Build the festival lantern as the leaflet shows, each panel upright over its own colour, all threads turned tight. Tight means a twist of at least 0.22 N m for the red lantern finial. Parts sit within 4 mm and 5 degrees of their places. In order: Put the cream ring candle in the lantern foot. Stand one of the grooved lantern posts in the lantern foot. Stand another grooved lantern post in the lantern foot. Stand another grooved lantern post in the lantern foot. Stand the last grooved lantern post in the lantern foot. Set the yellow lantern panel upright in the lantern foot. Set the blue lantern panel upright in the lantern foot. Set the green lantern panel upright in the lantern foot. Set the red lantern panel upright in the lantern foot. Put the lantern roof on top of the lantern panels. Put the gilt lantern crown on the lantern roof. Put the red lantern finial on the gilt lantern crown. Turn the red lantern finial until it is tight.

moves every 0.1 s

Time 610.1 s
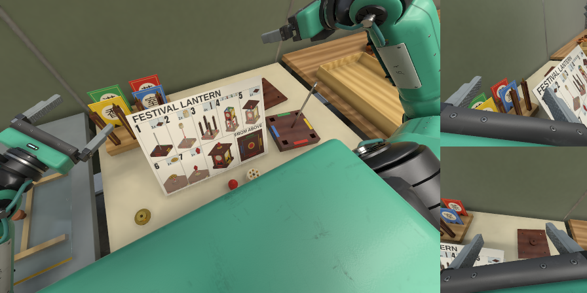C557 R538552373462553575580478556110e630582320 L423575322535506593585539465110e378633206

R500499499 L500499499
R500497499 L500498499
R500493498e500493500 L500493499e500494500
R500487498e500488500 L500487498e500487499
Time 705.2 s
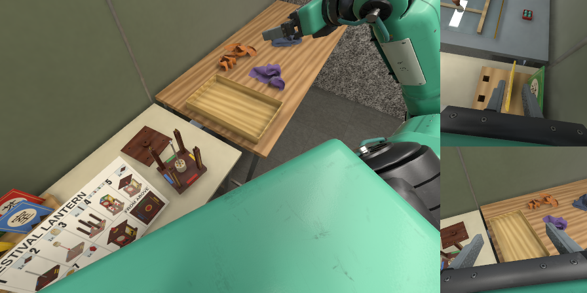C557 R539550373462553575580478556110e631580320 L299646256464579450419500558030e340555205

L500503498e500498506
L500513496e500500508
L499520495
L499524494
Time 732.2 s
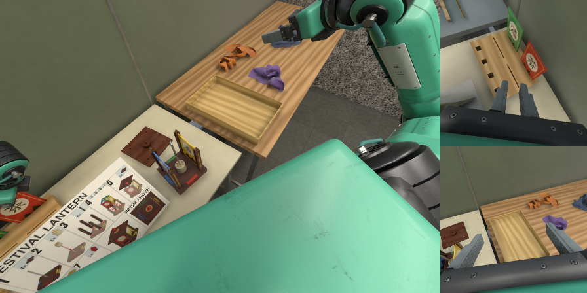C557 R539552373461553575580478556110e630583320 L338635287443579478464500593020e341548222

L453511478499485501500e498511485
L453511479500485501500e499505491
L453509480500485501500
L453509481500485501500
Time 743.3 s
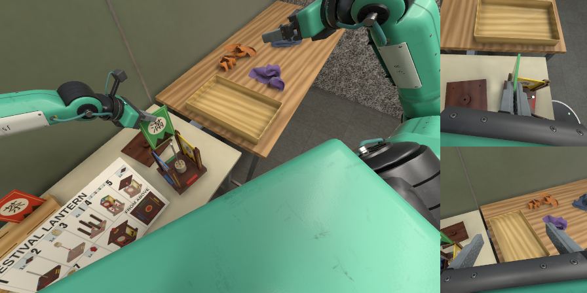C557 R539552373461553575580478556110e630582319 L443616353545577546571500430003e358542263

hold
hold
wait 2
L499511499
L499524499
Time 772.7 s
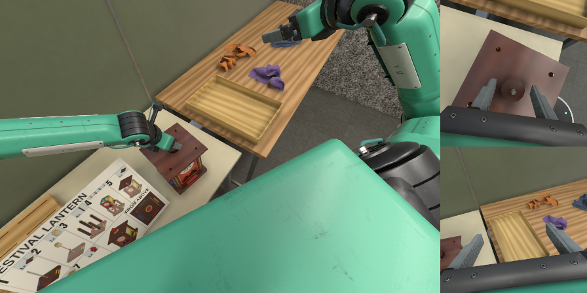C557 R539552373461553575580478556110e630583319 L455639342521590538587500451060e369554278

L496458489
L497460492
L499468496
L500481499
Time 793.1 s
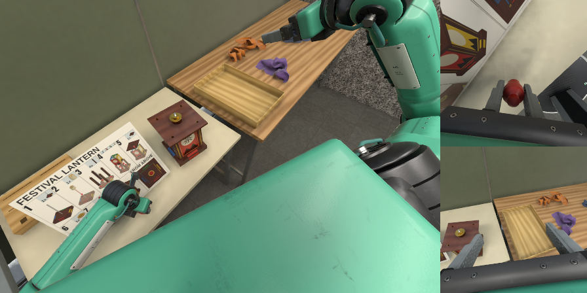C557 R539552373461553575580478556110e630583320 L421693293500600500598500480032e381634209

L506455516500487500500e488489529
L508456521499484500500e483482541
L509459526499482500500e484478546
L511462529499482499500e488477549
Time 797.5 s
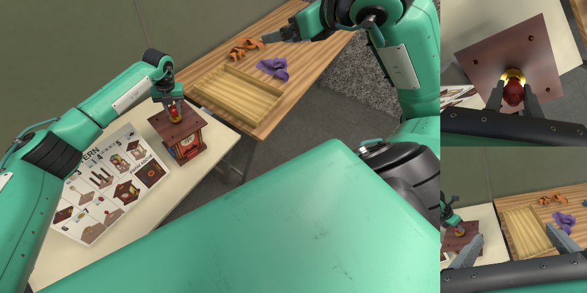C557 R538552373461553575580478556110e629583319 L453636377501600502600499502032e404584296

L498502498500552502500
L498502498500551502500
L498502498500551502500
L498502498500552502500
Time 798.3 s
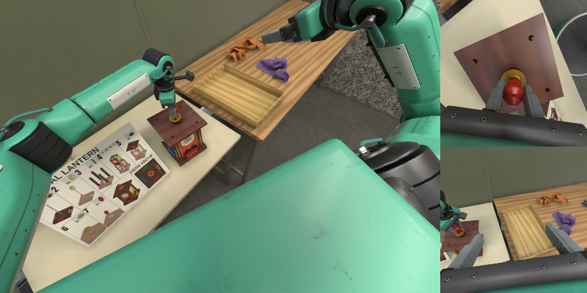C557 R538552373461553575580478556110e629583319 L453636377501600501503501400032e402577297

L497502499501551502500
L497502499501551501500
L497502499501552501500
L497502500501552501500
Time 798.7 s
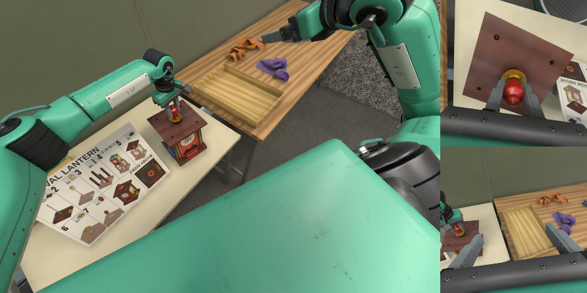C557 R538552373461553575580478556110e629583320 L453636377501600501440501420032e402575298

L497502500501552501500
L498502500501551501500
L498502500501551501500
L498502500501552501500
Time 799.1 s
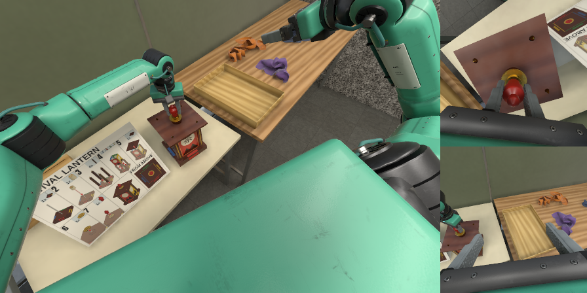C557 R538552373461553575580478556110e629583320 L453636377501600501400501495032e402572298

L498502500500548502500e504502501
L498502500501530501500
L499502500501511501500
hold
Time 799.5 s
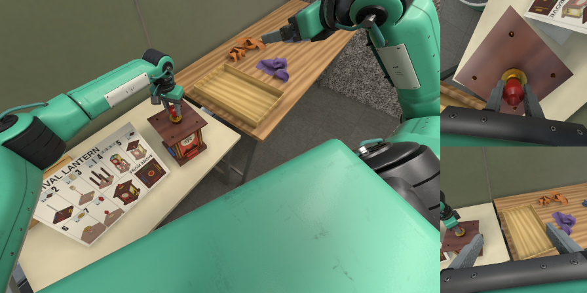C557 R538552373461553575580478556110e629583320 L453636377501600501405501531032e402573298

hold
L499502500500500501512
hold
hold
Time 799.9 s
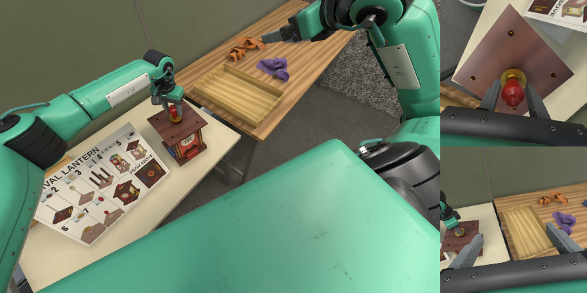C557 R538552373461553575580478556110e629583319 L453637377500600501405500531044e402573298

hold
L499497497501488500500
L499498498501466500500
L499499499501451500500
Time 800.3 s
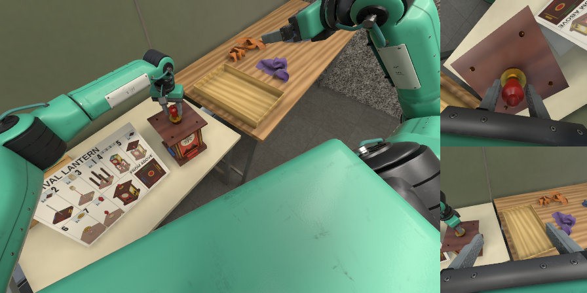C557 R538552373461553575580478556110e629583319 L453637377500600502400500497044e402573298

L500499499501446499500
L500499498500445499500
L500499498500445499500
L500499498501446499500
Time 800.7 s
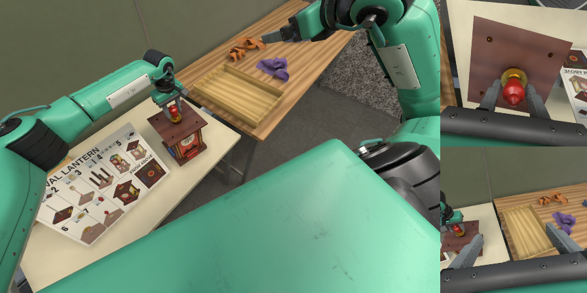C557 R538552373461553575580478556110e629583319 L453637377500600501427501431044e402575297

L499499498501446499500
L499499498500445499500
L500498499500445499500
L500498499501446500500
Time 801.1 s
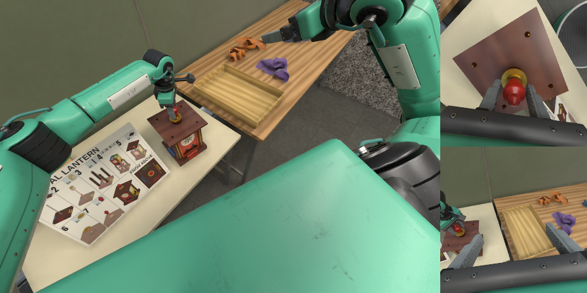C557 R538552373461553575580478556110e629583319 L453637377500600501512501401044e403577297

L499499498501446500500e504510499
L500499498501445499500
L500499498501445499500
L499498499500446499500
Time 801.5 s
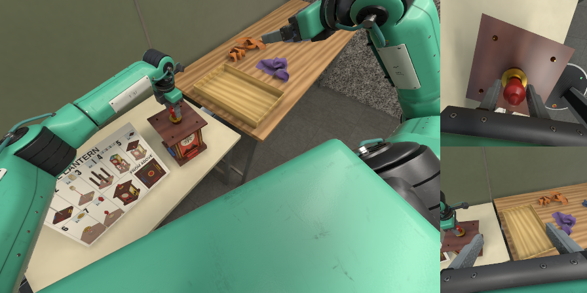C557 R538552373461553575580478556110e629583319 L453637377500600502581501442044e403580296

L500499498500446499500
L500499498501446499500
L499499499501445500500
L499499499500445499500
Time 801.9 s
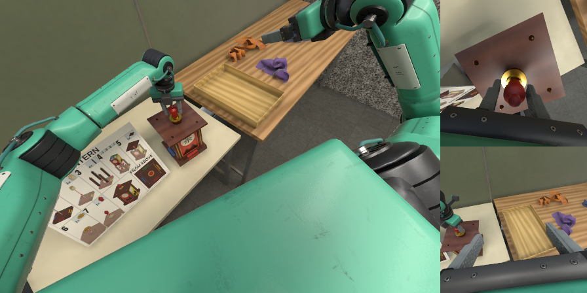C557 R538552373461553575580478556110e629583319 L453637377500600502598500521044e404583296

L500499498500446499500e507510499
L499499498500446499500
L499499498501445500500
L499499499501445500500
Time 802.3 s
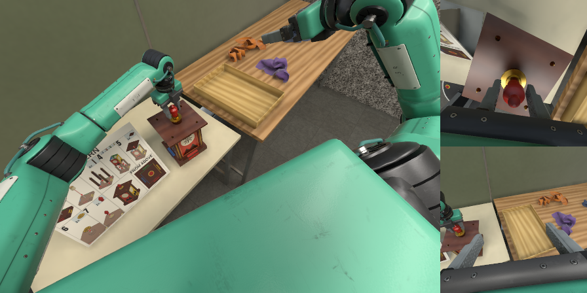C557 R538552373461553575580478556110e629583319 L453637377500600502550498586044e406587295

L500498499500446499500
L500499498500446499500
L500499498500446499500e509512498
L500498498500458500500
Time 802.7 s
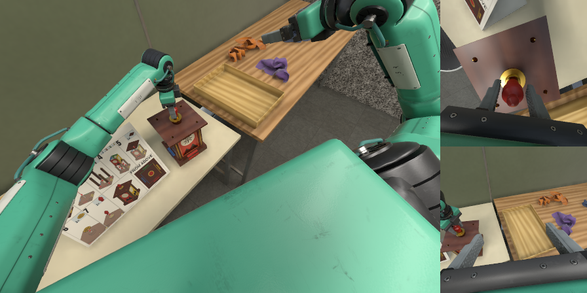C557 R538552373461553575580478556110e629583319 L453636377501600501473499596044e408591294

L500499498500480500500
L499499499501495500500
hold
hold
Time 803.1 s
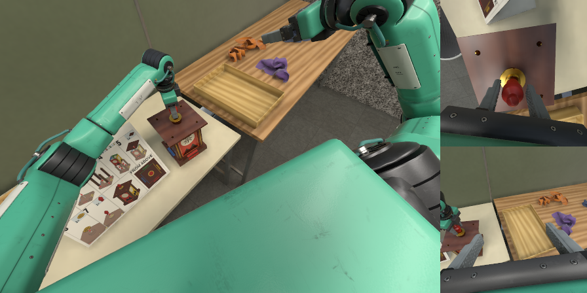C557 R538552373461553575580478556110e629583319 L453636377500600502464498593044e409592294

L499499498500500500460
L499499498500500500460
L500499498500500500460
L500499499500500500490
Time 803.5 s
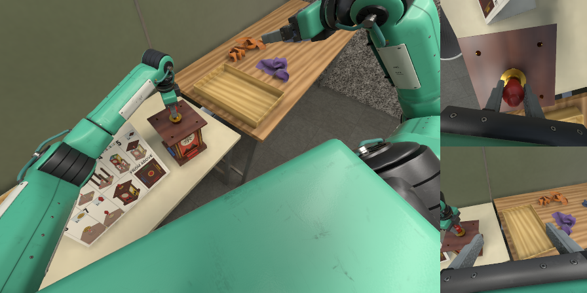C557 R538552373461553575580478556110e629583319 L453637377500600502463498593033e409592294

L500499499500513500490
L500499499500535500490
L500499499499549501500
L500499498500554501500
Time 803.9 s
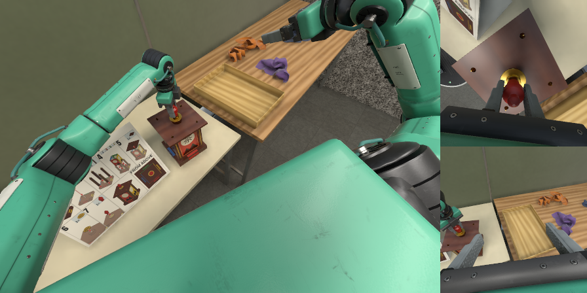C557 R538552373461553575580478556110e629583319 L453637377500600502517498598032e407590295

L500499498500555501500
L500499498499555502500
L500499497500555502500
L500499497500555501500e499493502
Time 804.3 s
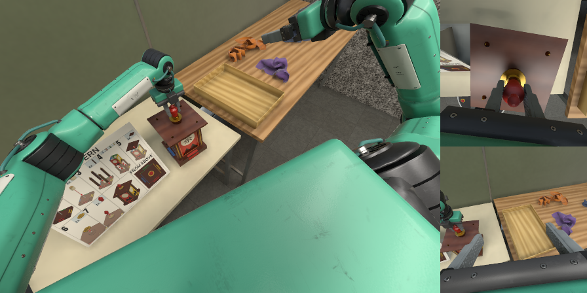C557 R538552373461553575580478556110e629583319 L453637377501600502585498553032e405585295

L499499497499554502500
L499499497499554502500
L499499497499555502500
L499499497500555502500
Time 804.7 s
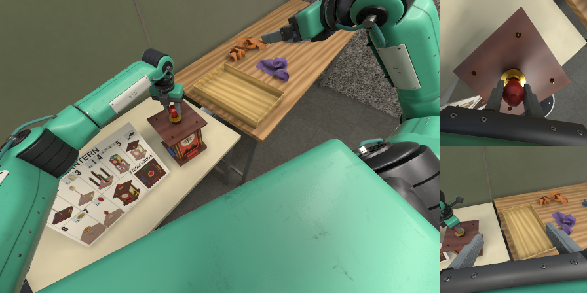C557 R538552372461553575580478556110e629583319 L453637377501600502599499483032e403582296

L498499497500555502500
L498499498500555502500
L498499498500554503500e504496503
L498500498501554503500
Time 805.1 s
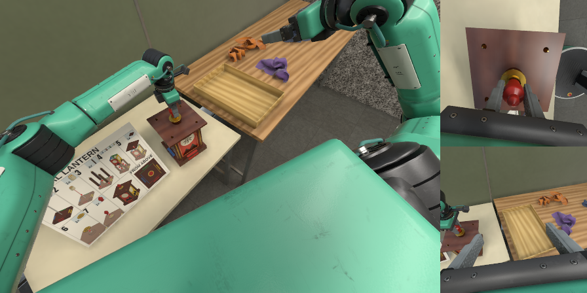C557 R538552372461553575580478556110e629583319 L453637377501600501554500416032e403579296

L498500498501555502500
L498500499501555502500
L498500499501555502500
L498500499501555501500
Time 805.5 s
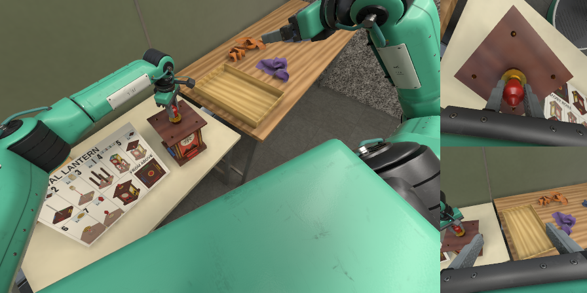C557 R538552373461553575580478556110e629583319 L453636377500600501464501407032e402576297

L498500499500554501500
L498500500500554501500
L498500500501555501500
L498500500501555501500
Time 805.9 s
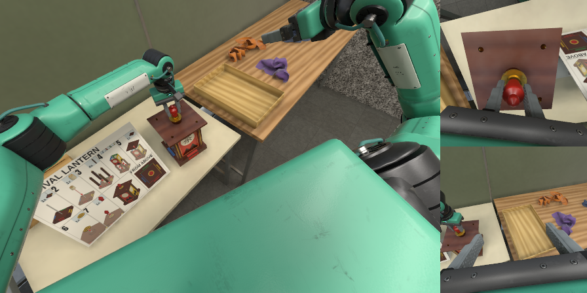C557 R538552373461553575580478556110e629583320 L453637377501600501411501454032e402573298

L498500500500554501500
L499500500500554501500
L499500500501542502500
L499500500501520501500
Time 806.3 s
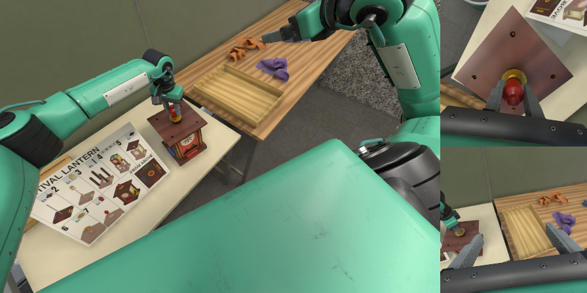C557 R538552373461553575580478556110e629583319 L453637377501600501404501528032e401571298

hold
hold
L500500500500500501500
hold
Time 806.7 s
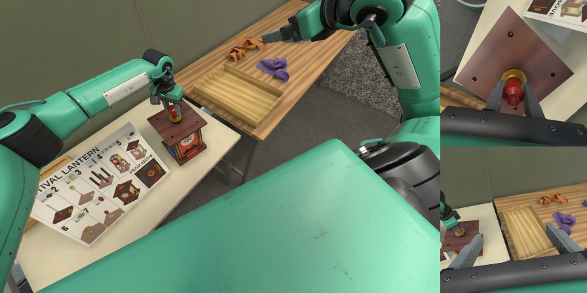C557 R538552373461553575580478556110e629583319 L453637377501600501405501533032e402571298

hold
hold
L500500499501499501512
Le503504501
hold
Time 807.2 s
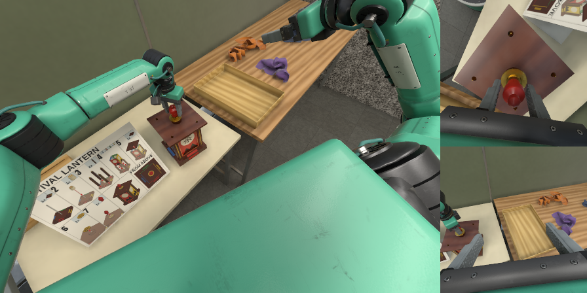C557 R538552373461553575580478556110e629583319 L453637377500600502405500532044e401571298

hold
L499498498500489500500
L499498498500468500500
L500499499501453500500
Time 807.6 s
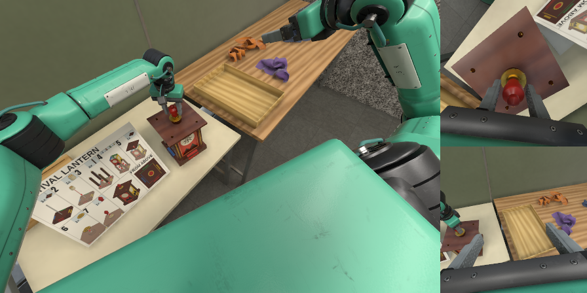C557 R538552373461553575580478556110e629582319 L453636377500600502400500500044e402572298

L500499499501450499500
L500499499500450499500
L499499498500449499500
L499499498501449499500e502508499
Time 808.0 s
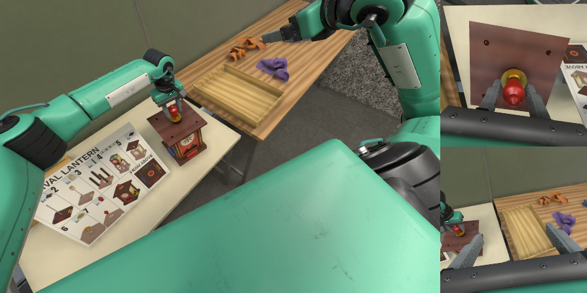C557 R538552373461553575580478556110e629582319 L453637377500600501428501431044e402573297

L499499498501449499500
L500499498500449499500
L500499499500449500500
L500499499501449500500
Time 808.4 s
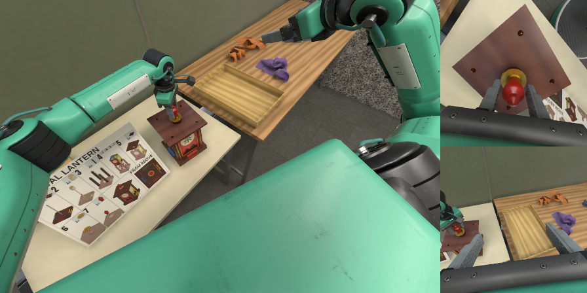C557 R538552373462553575580478556110e629583319 L453637377500600501497501400044e403576297

L500499498501449499500
L499499498501449499500
L499499498500449499500e505509500
L500499499500449499500
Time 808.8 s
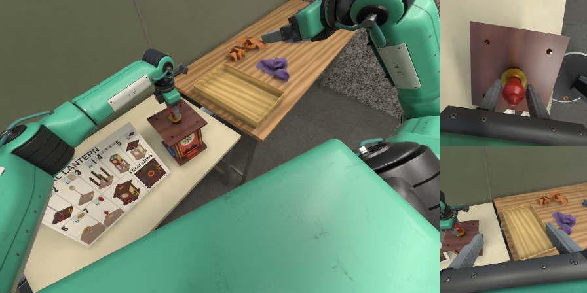C557 R538552373461553575580478556110e629582319 L453637377500600501568501427044e403579296

L500499499501449500500
L499499499501449500500
L500499498500449499500
L500499498500449499500
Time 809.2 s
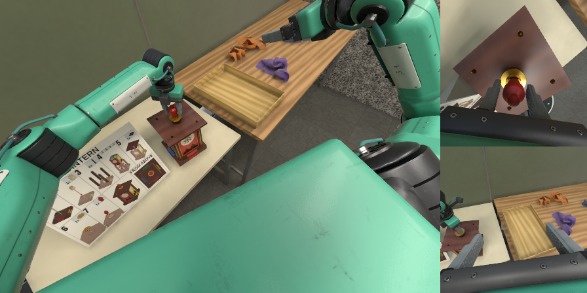C557 R538552373461553575580478556110e629582319 L453637377500600501600500496044e404581296

L499499498501449500500
L499499498501449500500e506510499
L499499499501449499500
L500499499500450499500
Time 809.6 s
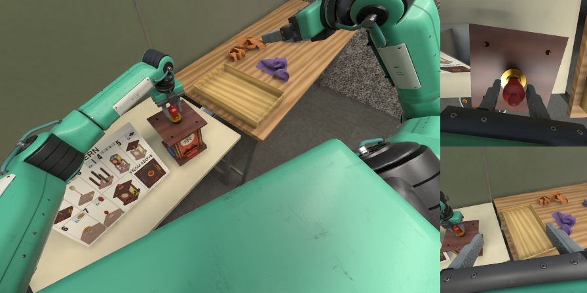C557 R538552373461553575580478556110e629583319 L453637377500600502574499567044e405585295

L499499498500450499500
L500499498501449499500
L499499498501449500500
L500499498500449499500
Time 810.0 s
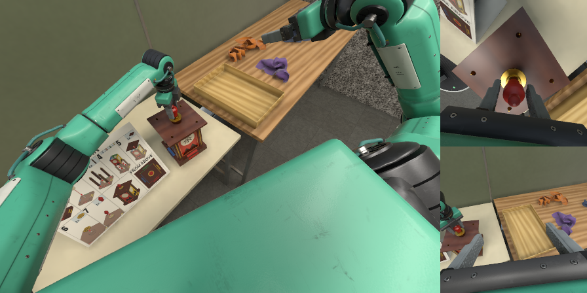C557 R538552373461553575580478556110e629583319 L453637377500600502506498600044e406589295

L500499499500449499500e510510499
L500498499500461500500
L500499498500481500500
hold
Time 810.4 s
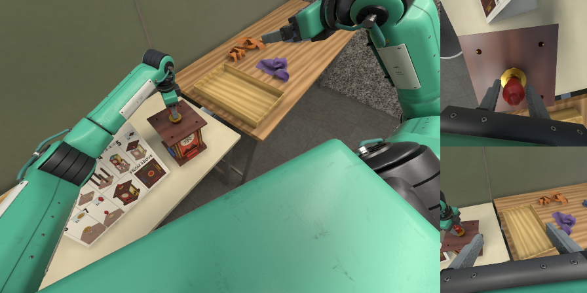C557 R538552373461553575580478556110e629583319 L453637377500600502461499592044e409592294

hold
hold
L499499499500501500460
L499499499500500500460
L500499498500500500461
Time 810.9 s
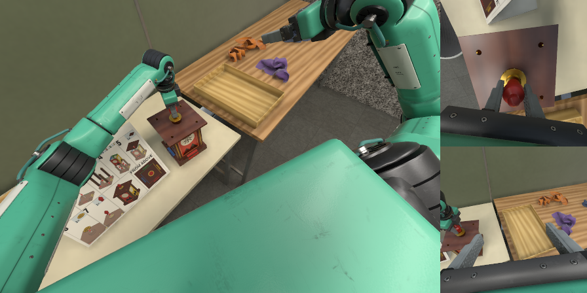C557 R538552373461553575580478556110e629583319 L453637377500600501461499592033e409592294

hold
L500499498500512500500
L500499498500532500500
L500499498500546500500
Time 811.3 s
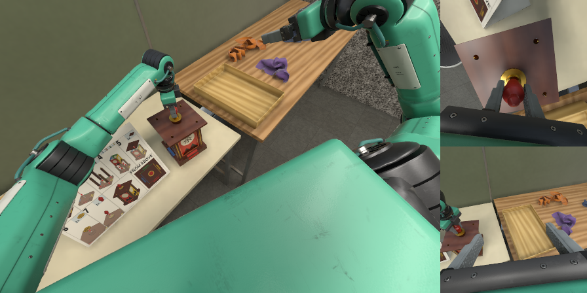C557 R538552373461553575580478556110e629583319 L453637377500600502483498599033e408591294

L500499498500551501500
L500499498500551501500
L500499498500551501500
L500499498500551501500
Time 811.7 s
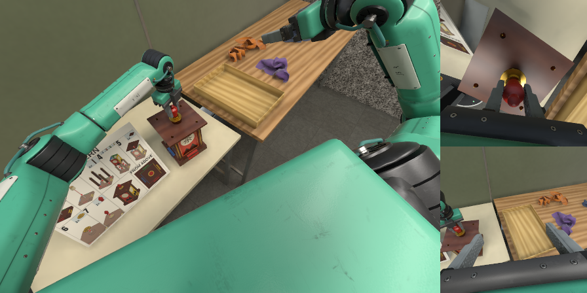C557 R538552373461553575580478556110e629583319 L453637377501600502557498582033e405586295

L500499497500551502500
L500499497500551502500e501495502
L499499497499551502500
L499499498499551502500
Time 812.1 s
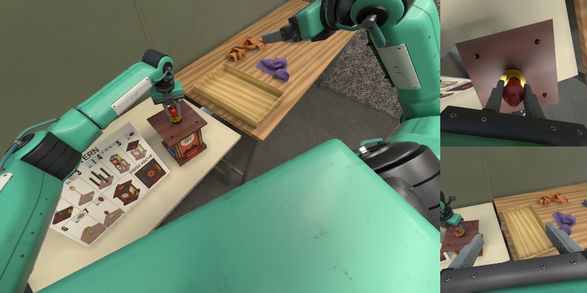C557 R538552373461553575580478556110e629583319 L453637377501600502598499519033e404584295

L499499497500551502500
L499499497500551502500
L499499498500551502500
L499499498500551502500
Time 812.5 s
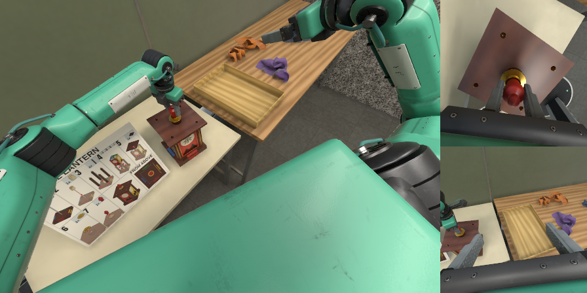C557 R538552373461553575580478556110e629583319 L453637377502600501588499453033e403580296

L499499498501551503500
L499499499501551503500
L499499499501551502500
L499500499501551501500e502497502
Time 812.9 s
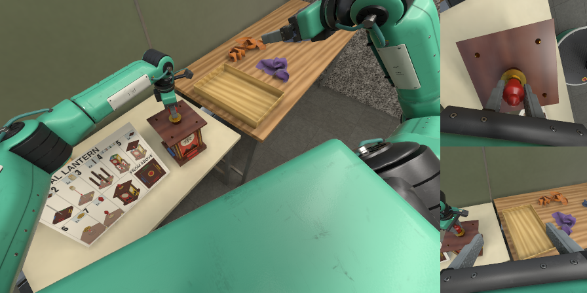C557 R538552373461553575580478556110e629583319 L453637377501600501521501402033e402577297

L499500499501551501500
L499500499501551501500
L499500499501551501500
L499500499501551501500
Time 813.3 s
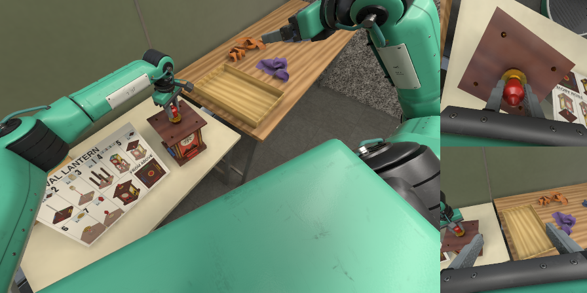C557 R538552373461553575580478556110e629583319 L453637377501600501446501416033e402575297

L499500500501552501500
L499500500500551501500
L499500500500551501500
L499500500500551501500
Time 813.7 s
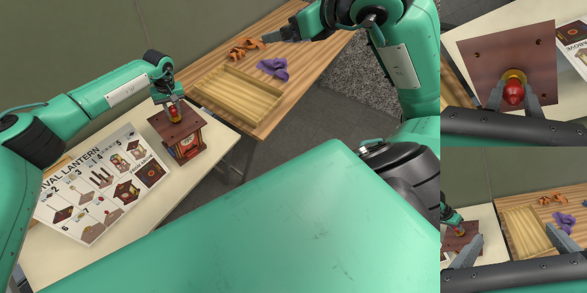C557 R538552373461553575580478556110e629583320 L453637377501600501402501478033e402572298

L499500500501551502500
L500500500501539502500e503502500
L500500499500519501500
L500500499500505501500
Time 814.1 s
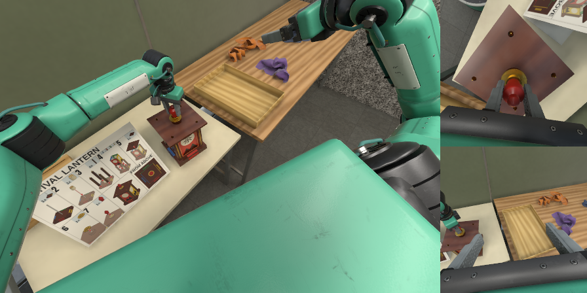C557 R539552373461553575580478556110e629583319 L453637377501600501405501532033e402573298

hold
hold
L500500499500500501512
hold
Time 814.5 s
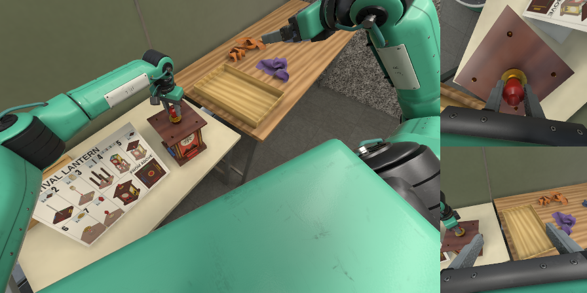C557 R538552373461553575580478556110e629583319 L453637377501600501406500533044e402573298

hold
hold
L500498498501488500500
L500498498501467500500
